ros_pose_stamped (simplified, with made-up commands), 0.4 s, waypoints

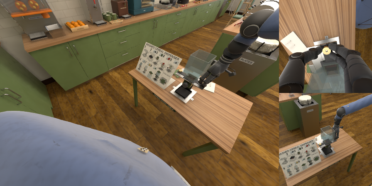R 772 -60 212, 5 5 -100, -87 50 -2, 20, tips 0 -22 177, 15 18 177, -15 23 178. Base. Camera 118 40 685, 50 37 -78, 59 -81 -1
pose: {position: {x: 0.7719, y: -0.0600, z: 0.2119}, orientation: {x: -0.502, y: 0.864, z: 0.009, w: 0.032}}
gripper: {position: 0.0198}
thumb: {thumb_x: 0.0000, thumb_y: -0.0218, thumb_z: 0.1766}
index: {index_x: 0.0152, index_y: 0.0182, index_z: 0.1772}
middle: {middle_x: -0.0152, middle_y: 0.0228, middle_z: 0.1782}
base: {forward: 0.0000, left: 0.0000, turn_left: 0.000}

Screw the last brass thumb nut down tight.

pose: {position: {x: 0.7721, y: -0.0591, z: 0.2116}, orientation: {x: -0.501, y: 0.865, z: 0.009, w: 0.032}}
gripper: {position: 0.0336}
thumb: {thumb_x: 0.0000, thumb_y: -0.0282, thumb_z: 0.1767}
index: {index_x: 0.0152, index_y: 0.0281, index_z: 0.1785}
middle: {middle_x: -0.0152, middle_y: 0.0264, middle_z: 0.1782}
